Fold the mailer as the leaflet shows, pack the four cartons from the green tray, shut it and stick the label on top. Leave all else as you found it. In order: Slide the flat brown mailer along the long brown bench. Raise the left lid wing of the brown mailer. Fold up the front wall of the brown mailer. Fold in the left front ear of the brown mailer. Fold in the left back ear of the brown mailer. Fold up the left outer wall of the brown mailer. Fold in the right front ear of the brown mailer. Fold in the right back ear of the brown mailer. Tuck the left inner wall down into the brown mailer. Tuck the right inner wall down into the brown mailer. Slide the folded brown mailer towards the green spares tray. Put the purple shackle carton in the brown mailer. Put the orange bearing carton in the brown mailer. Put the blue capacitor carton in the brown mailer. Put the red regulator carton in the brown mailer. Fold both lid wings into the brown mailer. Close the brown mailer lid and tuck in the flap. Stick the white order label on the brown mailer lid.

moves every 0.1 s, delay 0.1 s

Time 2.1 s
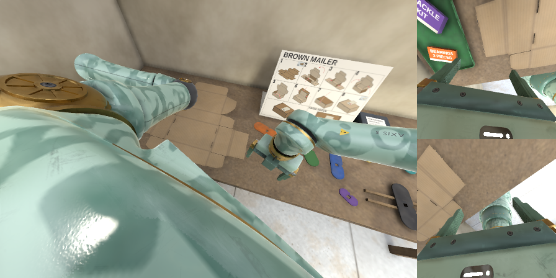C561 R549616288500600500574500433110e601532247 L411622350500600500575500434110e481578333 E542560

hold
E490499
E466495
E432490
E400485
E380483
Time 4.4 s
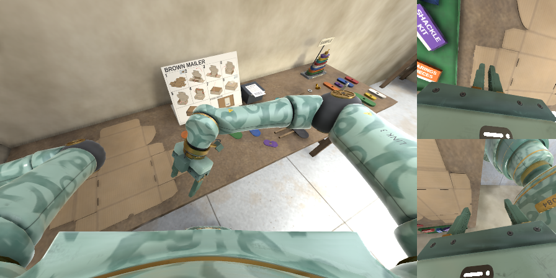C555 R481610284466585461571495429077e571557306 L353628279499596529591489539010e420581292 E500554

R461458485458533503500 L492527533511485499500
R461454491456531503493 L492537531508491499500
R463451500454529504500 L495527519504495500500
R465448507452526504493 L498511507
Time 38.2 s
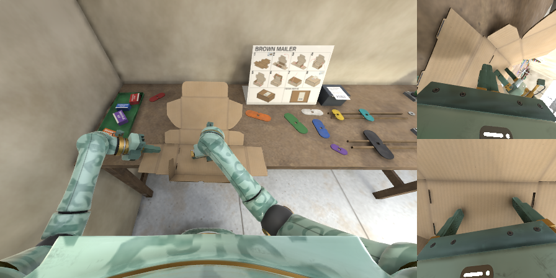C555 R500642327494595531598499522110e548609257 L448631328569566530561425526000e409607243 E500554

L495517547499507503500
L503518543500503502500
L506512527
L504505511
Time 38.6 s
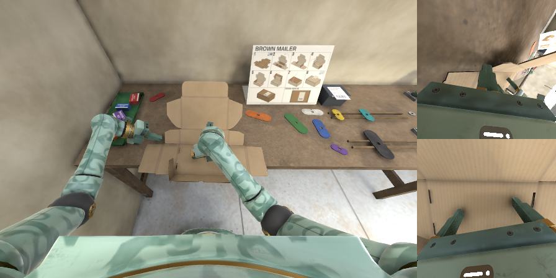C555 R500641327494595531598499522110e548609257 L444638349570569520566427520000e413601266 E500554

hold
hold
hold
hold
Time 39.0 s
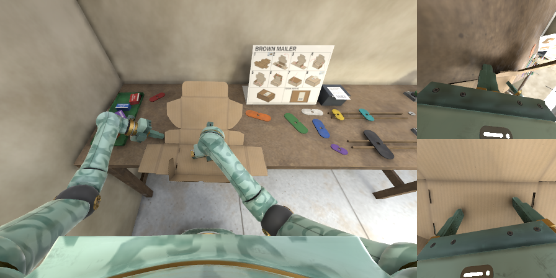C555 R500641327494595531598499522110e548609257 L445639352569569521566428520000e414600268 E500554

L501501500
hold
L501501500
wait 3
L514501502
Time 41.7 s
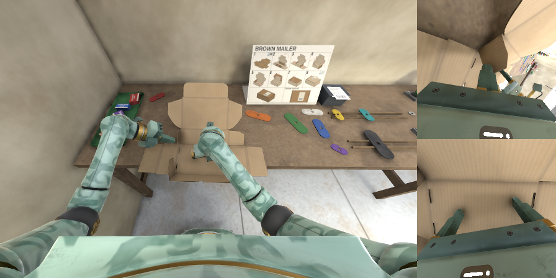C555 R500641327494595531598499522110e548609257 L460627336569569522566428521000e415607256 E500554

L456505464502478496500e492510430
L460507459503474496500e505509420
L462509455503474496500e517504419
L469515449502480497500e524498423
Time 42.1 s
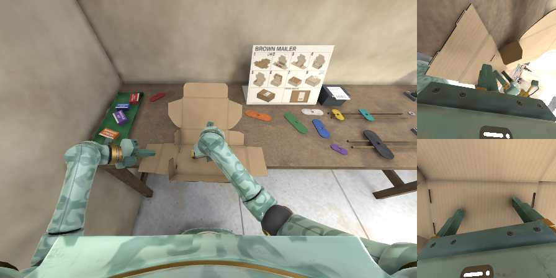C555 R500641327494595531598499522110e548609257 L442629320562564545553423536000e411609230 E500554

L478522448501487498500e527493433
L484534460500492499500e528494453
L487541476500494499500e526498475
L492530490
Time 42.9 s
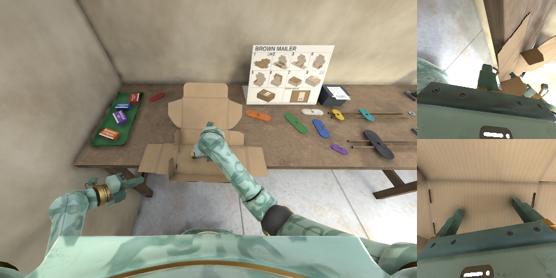C555 R500641327494595531598499522110e548609257 L432645300555561557543421544000e425608200 E500554

L512512513
L522518523
L518495520e508507516
L509465511e494500506
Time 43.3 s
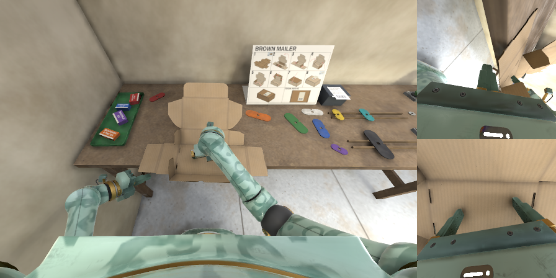C555 R500641327494595531598499522110e548609257 L436649305555561557542421544000e428610205 E500554

L509450505e487498502
L517452507e489500505
L528461507e499502508
L536472506e511504509
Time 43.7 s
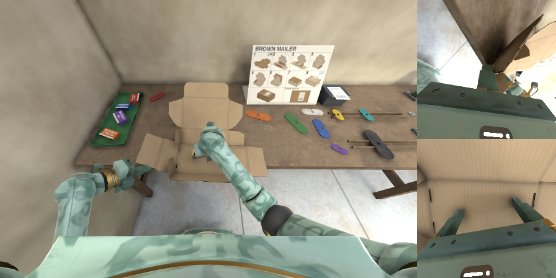C555 R500641328494595531598499522110e548609258 L443630308554562557543421545000e425610207 E500554

L542485503e523505506
L544496501e530505502
L542502500e532503499
L537504500e530501499
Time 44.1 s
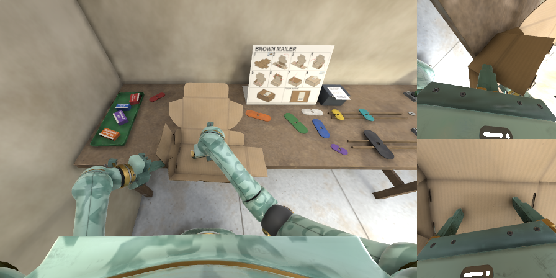C555 R500641327494595531598499522110e548609258 L460625309554561557542421544000e433612209 E500554

L524503500e520500499
L509502500e507499500
L485502501e487499500
L466505501e472499501
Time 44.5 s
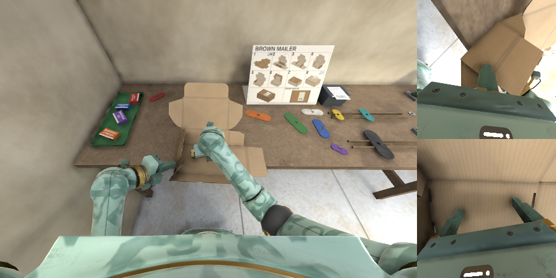C555 R500641327494595531598499522110e548609257 L467626309554561557542421544000e441612208 E500554

L459512502e471498499
L464519499e479496495
L476513482e489491479
L487502467e497487465
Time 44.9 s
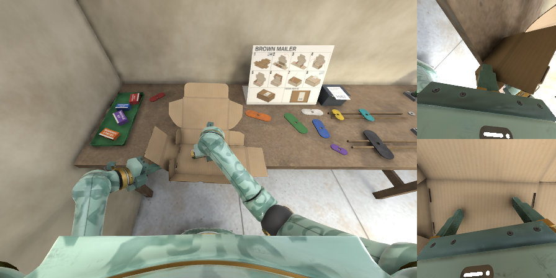C555 R500641327494595531598499522110e548609257 L453630309555561557543421544000e431611207 E500554

L495497473e500489472
L499499490e501495489
L500500500e500500499
Le500501501
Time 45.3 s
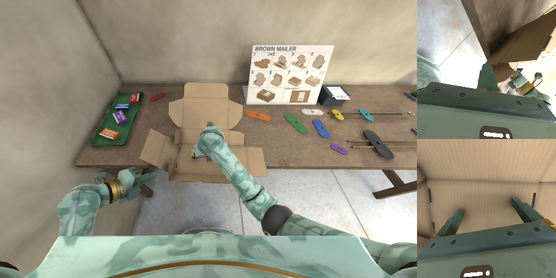C555 R500641327494595531598499522110e548609257 L450631299555561557543421544000e431607197 E500554

hold
hold
hold
R515491497498501502496 L514486508500512500500
R530474495498504506469 L527471517500523501510
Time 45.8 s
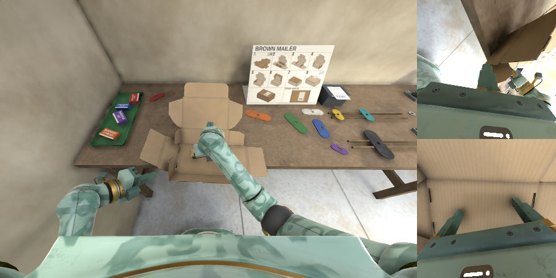C555 R500641327494595531598499522108e548609257 L450630299555561556543421544000e431607197 E500554

R543472492498509514500 L530466528501525509508e453507571
R551485485497513521475 L527470535502521517520e467504583
R559492480496516525500 L527476536503517522500e481499586
R562494478496516526477 L528483532504516524532e493494580
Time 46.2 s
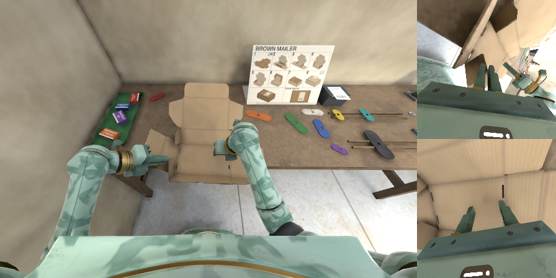C555 R515633323480594529598517510053e554613248 L461619310562568539563427527007e415610223 E500554

R558496474496517526500 L530491525505516525500e505492570
R552498471496518527481 L531497518505515525519e515491559
R544502466496518527500 L530502514505515525500e522491549
R537506462496517526489 L529506513505515525531e527491542
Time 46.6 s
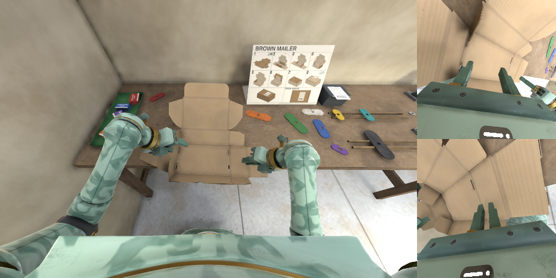C555 R538631313453583532584553485011e565615229 L473615320542585532588454506058e415607253 E500554

R528509457497515522500 L530516514504517523500
R517511455498512517500e485487444 L531527514503518522523
R492515458499507509500e467485453 L527538512502517518500
R470518467e468484461 L520545509501513514500
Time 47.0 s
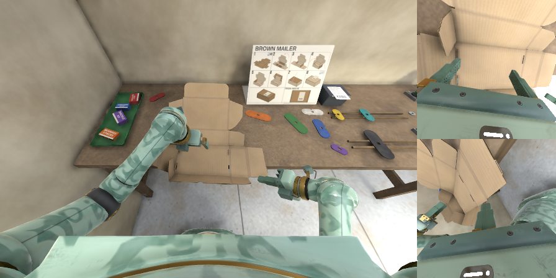C555 R550635294436565541555576466000e565611205 L487623327515594530597491479110e427604268 E500554

R473512481e483488476 L510546505500507507500
R489505492 L504542501500503502500
R499500499 L501527499
hold
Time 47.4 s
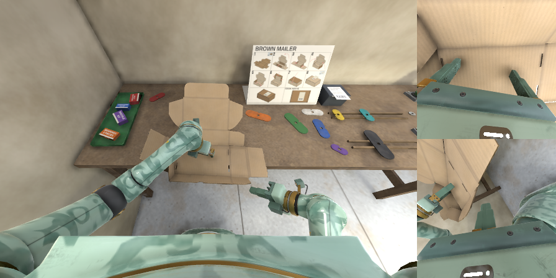C555 R542639287436564542554576466000e557606194 L491639330508595529595501470110e432604269 E500554

hold
hold
hold
R492500500e502499497 L499508499
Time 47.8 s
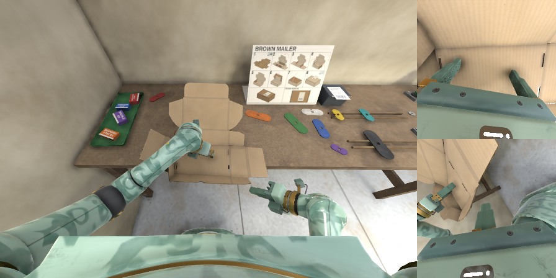C555 R541639287436565542555576466000e557607195 L491641330509595530595500469109e431604269 E500554

R484498502e504499497 L500510499
R485490515
R490480530
R488476536500500501500
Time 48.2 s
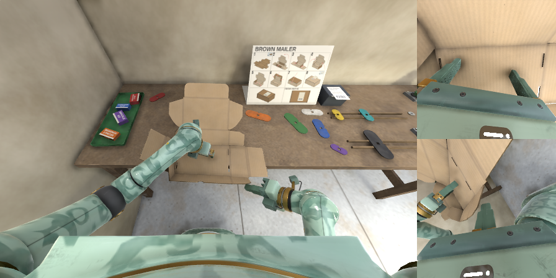C555 R537637291436565541555576466000e558607196 L491641330509595530595500469109e431604269 E500554

R480478533e497513536
R470486527e488509529
R463494520e492505520
R460502510e500502508
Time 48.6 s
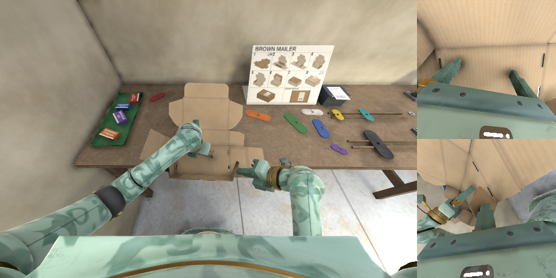C555 R527629303436565541555576465000e558613210 L491641330509595530595500469109e431604269 E500554

R462508502e497500499
R469512494e497498491
R477513489e502497487
R487510490e504497489
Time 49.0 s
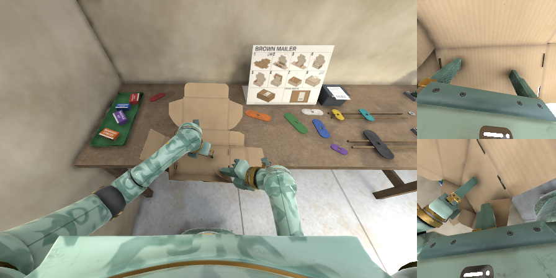C555 R513633303436565541555576465000e557613211 L491641330509595530595500469109e431604269 E500554

R497505496
R510495507
R522486515
R533483513
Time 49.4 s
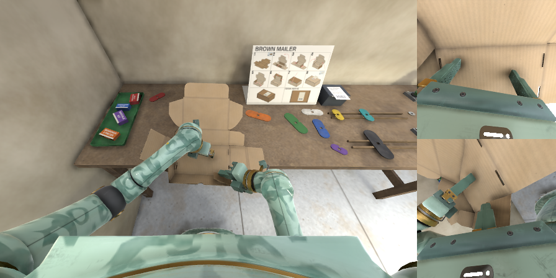C555 R512634302436565542555576466000e559612209 L491641330509595530595500469109e431604269 E500554

R539487507
R545492507e534498508
R548496514500499500500e536497514
R541503528499496499500e534498530
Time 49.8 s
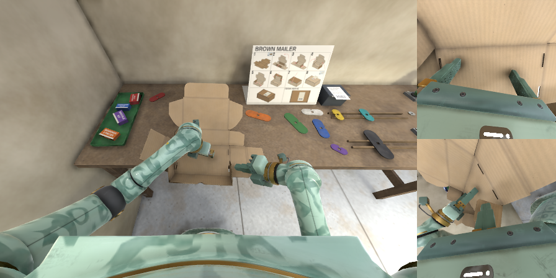C555 R528628306436565541555576465000e572613214 L491641330509595530595500469109e431604269 E500554

R531509540499494498500e528499546
R524513548499492498500e520498555
R520514549499492497500e513495556 L499511499
R518514550498491497500e509490558
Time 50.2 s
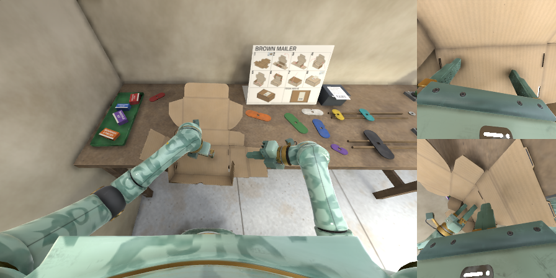C555 R542631320434566535558575469000e584612231 L491640330509595530595500469109e431604269 E500554

R515515550498491497500e504487558
R508518551499494497500e494487555
R501519547500497498500e486488547
R497513529500499499500
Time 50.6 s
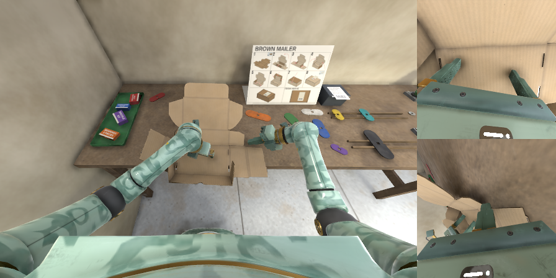C555 R549638344432569526564572475000e585607255 L491641330509595530595500469109e431604269 E500554

hold
hold
R499501500500500499500
hold
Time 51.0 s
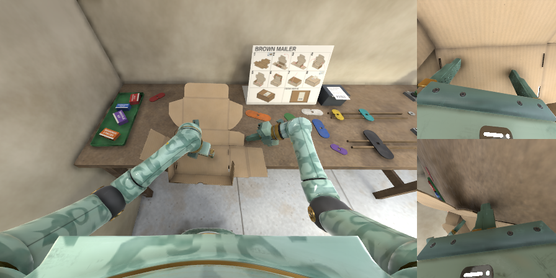C555 R548640349433569525565572475000e582605263 L491641330509595530595500469109e431604269 E500554

R497501502
R487501503
R477499502
R479490493
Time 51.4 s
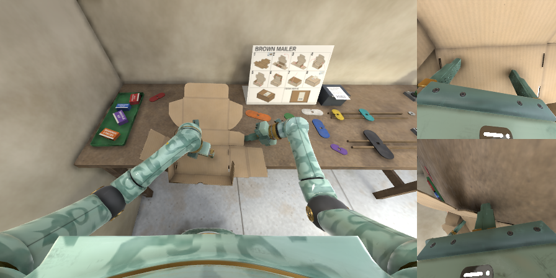C555 R546640349433570525565572475000e581605263 L491641330509595530595500469109e431604269 E500554

R483480483
R478476477
R472475478
R463483482e487507490
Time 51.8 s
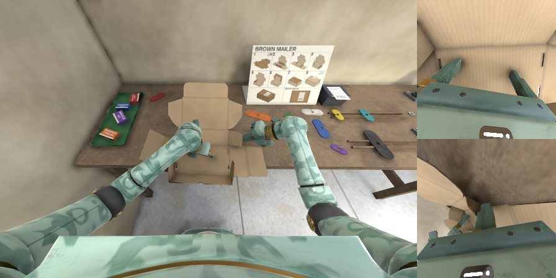C555 R537632342433570526566571475000e581607258 L491641330509595530595500470109e431604269 E500554

R458492489500500501500e478507494
R457503497e473506499
R461512504e473503503
R471517509
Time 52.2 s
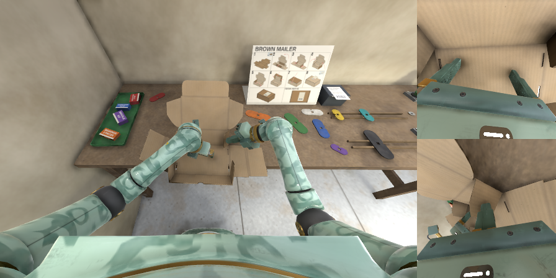C555 R520630338433570526565572475000e573610256 L491641330509595530595500470109e431604269 E500554

R481517511
R490513508
R498505504
R510492495
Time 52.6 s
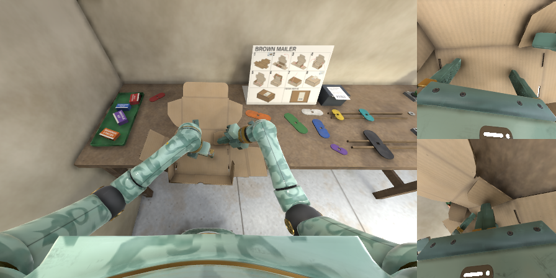C555 R513636341433570525565572476000e566610258 L491641330509595530595500470109e431604269 E500554

R522482489
R531480489
R535483493498500501510
R531486494489504505509e524495503
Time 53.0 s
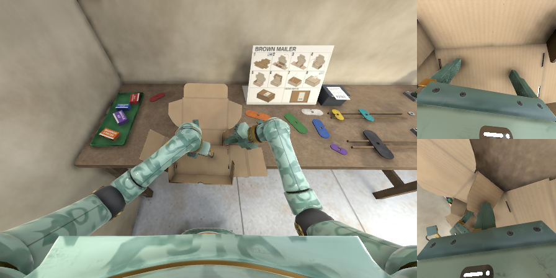C555 R520630338433570526565572476000e573610256 L491641330509595530595500470109e431604269 E500554

R524488493479507509515e522492509
R518489493473509511500e522490513
R516489495472509511510e522488513
R511490497472509511500e519488514
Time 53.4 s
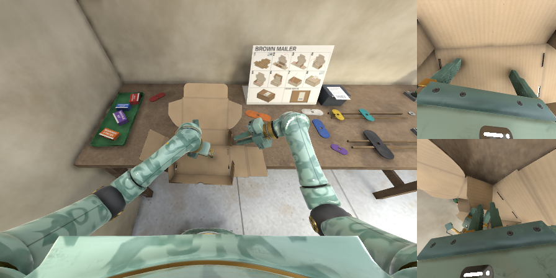C555 R532624335427567513552568448024e582607258 L491641330509595530595500470109e431604269 E500554

R506490500472510511515e514488514
R502493501472510511500e510490513
R500494502473510511514e507491511
R498495503473509511500e504493510
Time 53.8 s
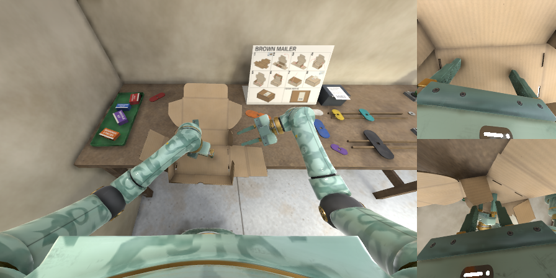C555 R534620334418557499533547418051e589602264 L491641330509595530595500470109e431604269 E500554

R497494504473509511514e502494510
R496495505473510511500e500495509
R495495507474510511514
R495495507473510511500
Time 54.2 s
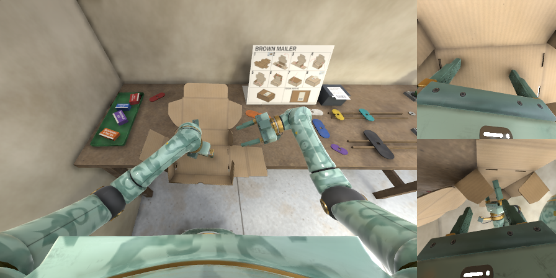C555 R533618335410544493518520404067e590600268 L491641330509595530595500470109e431604269 E500554

R495495508473510511515
R495495508473510511500
R494494508474510511514
R494494508474509511500
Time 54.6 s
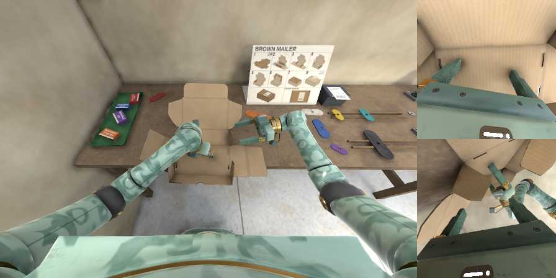C555 R531615339403524493501478403108e589598270 L491641330509595530595500470109e431604269 E500554

R495495508475509510500e494504499
R497498506484506506500
R499500503
hold
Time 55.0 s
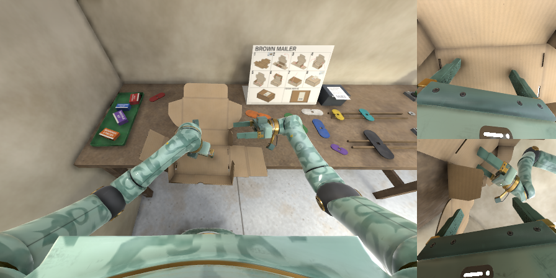C555 R529613341401511499496451413110e587599270 L491641330509595530595500470109e431604269 E500554

R500501501500500500500
R498501501
R486503502
R474506504
R472512504
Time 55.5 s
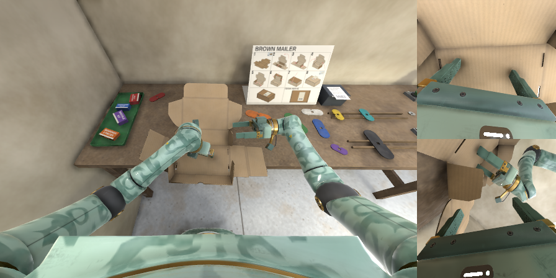C555 R527614341401511499496451413110e586600270 L491641330509595530595500470109e431604269 E500554

R478516502
R487511493505500500500
R495502482512500500500
R500498474515500499500
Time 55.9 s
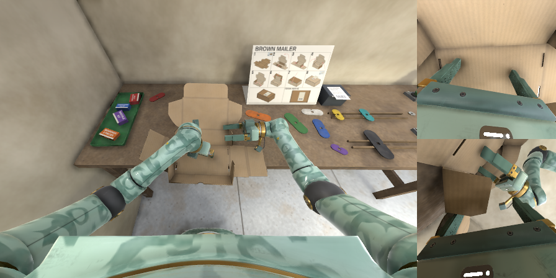C555 R518618342401511498496451413110e580601271 L491641330509595530595500470109e431604269 E500554

R500498470513500499500
R499501466510500500500e504514463
R499504463507499500500e503513461
R499506461502499500500e505510462
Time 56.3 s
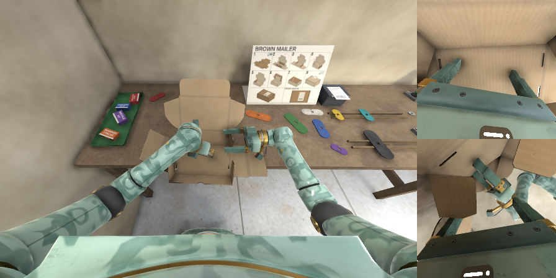C555 R517618331401512501495470405110e583607257 L491641330509595530595500470109e431604269 E500554

R499508464e506507466
R499510476503499500500
R499511490509499499489
R499510499510499499500
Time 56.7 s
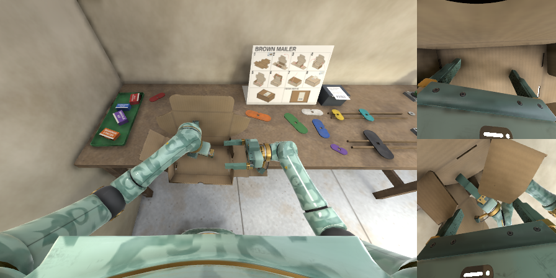C554 R517620315401512502496478403110e584611243 L491641330509595530595500470109e431604269 E500554

R498508504506500500473
R498508507
R496510509501500499484
R493512510502499499500
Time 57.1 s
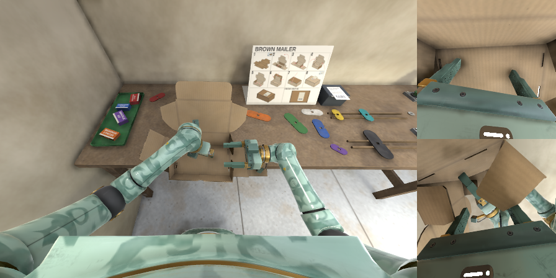C554 R516621316401511503496488401081e582611244 L491641331509595531595500470109e431604269 E500554

R490512509503499499490
R491514508504500499500
R493514507505500499492
R495516506506500499500
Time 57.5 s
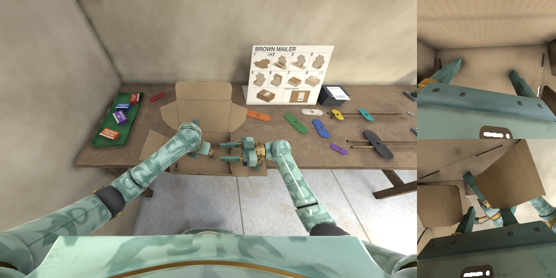C554 R513622320401512503496493400052e579612247 L491641331509595531595500470109e431604270 E500554

R497515505505500499496
R500515503502500499500
R501513502
hold
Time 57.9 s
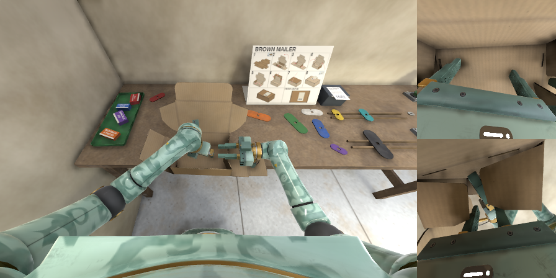C554 R511623321401512505495501400033e577612248 L491641331510595531595500470109e431604270 E500554

hold
R502513500
R502513499498499500493
R502513498
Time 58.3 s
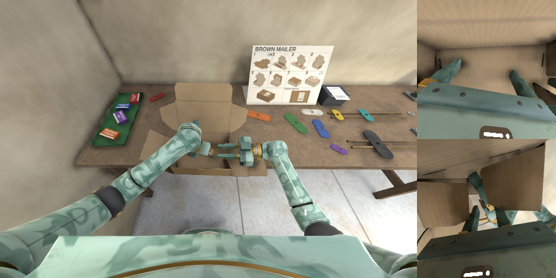C554 R511624321401512505495502400031e577612248 L491641331510595531595500470109e431604270 E500554

R501510497e496501497
hold
hold
R502510498
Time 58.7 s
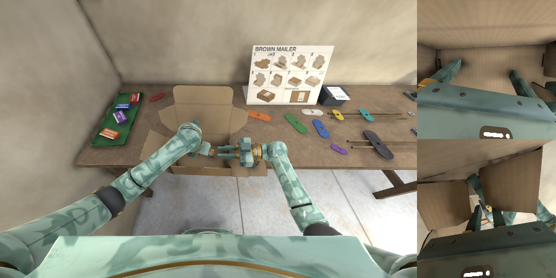C554 R511624320401512505495501400023e576612247 L491641330509595531595500470109e431604269 E500554

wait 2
R502510496
R502510495499499499497
R502510494
R502509493
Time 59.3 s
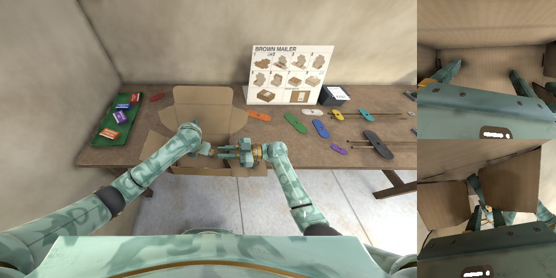C555 R511624320401512504496500400020e576612246 L491641330509595530595500470109e431604269 E500554

R502509494500499500503
hold
hold
hold
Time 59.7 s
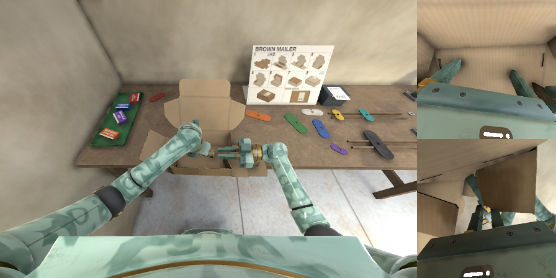C555 R511624319401511504496499400018e576612246 L491641330509595530595500470109e431604269 E500554

hold
hold
R503508496501500499508
R506500496
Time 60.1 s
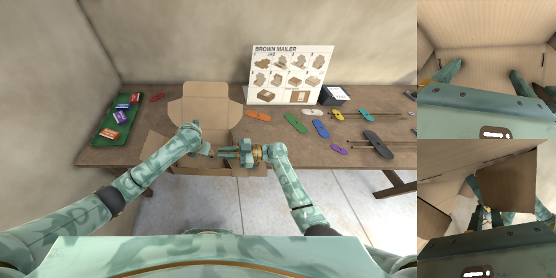C555 R510624319401511504496499400018e576612246 L491641330509595530595500470109e431604269 E500554

R511491497500499498519
R515482505497499499500
R515477514493499501525e514493515
R512477521489500501500e511491524
